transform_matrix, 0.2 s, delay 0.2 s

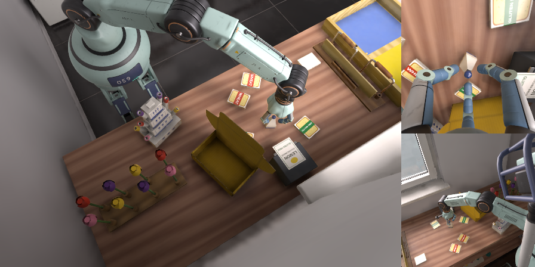R 531 404 82, 0 0 -100, 86 -52 0, 41, tips 0 -28 146, 24 14 146, -25 14 146. Base. Camera 763 -21 1007, -32 15 -93, 51 86 -3
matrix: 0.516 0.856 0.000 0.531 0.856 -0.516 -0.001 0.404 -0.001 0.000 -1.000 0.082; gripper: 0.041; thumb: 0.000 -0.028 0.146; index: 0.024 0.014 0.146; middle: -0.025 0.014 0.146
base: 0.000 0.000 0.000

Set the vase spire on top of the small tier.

matrix: 0.516 0.856 0.001 0.531 0.856 -0.516 0.000 0.404 0.001 0.001 -1.000 0.080; gripper: 0.016; thumb: 0.000 -0.020 0.144; index: 0.015 0.009 0.143; middle: -0.015 0.008 0.143
